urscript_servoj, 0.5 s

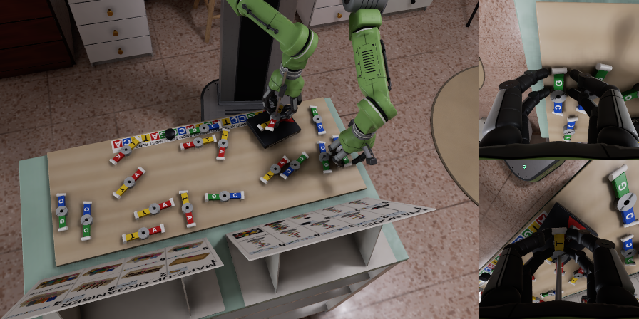R joints -33 -10 42 64 136 116 111, 433 5 76, 7 -6 -100, 45 89 -3, 18, tips 19 -17 146, 18 18 146, -18 17 147, -18 -17 147. L joints 0 24 25 28 152 95 -107, 579 193 28, -4 -1 -100, 20 -98 0, 31, tips 18 23 146, 18 -24 146, -18 -24 147, -18 24 147. Torso joints 835. Base. Camera 1161 -223 1063, -49 9 -87, 7 100 6
servoj([-0.5819, -0.1726, 0.7282, 1.1169, 2.3747, 2.0187, 1.9367]) # right
rq_move(218) # right
set_thumb([0.019, -0.017, 0.146]) # right
set_index([0.018, 0.018, 0.146]) # right
set_middle([-0.018, 0.017, 0.147]) # right
set_ring([-0.018, -0.017, 0.147]) # right
servoj([-0.0046, 0.4140, 0.4423, 0.4880, 2.6538, 1.6589, -1.8682]) # left
rq_move(192) # left
set_thumb([0.018, 0.023, 0.146]) # left
set_index([0.018, -0.024, 0.146]) # left
set_middle([-0.018, -0.024, 0.147]) # left
set_ring([-0.018, 0.024, 0.147]) # left
set_torso([0.835])
set_base([0.000, 0.000, 0.0000])

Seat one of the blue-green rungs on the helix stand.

servoj([-0.5810, -0.1761, 0.7210, 1.1223, 2.3835, 2.0040, 1.9444]) # right
rq_move(246) # right
set_thumb([0.020, -0.016, 0.146]) # right
set_index([0.018, 0.017, 0.146]) # right
set_middle([-0.018, 0.016, 0.147]) # right
servoj([-0.0031, 0.4104, 0.4435, 0.4904, 2.6546, 1.6570, -1.8688]) # left
rq_move(208) # left
set_thumb([0.018, 0.019, 0.146]) # left
set_index([0.018, -0.020, 0.146]) # left
set_middle([-0.018, -0.019, 0.147]) # left
set_ring([-0.018, 0.019, 0.147]) # left
set_base([0.000, 0.000, -0.0001])
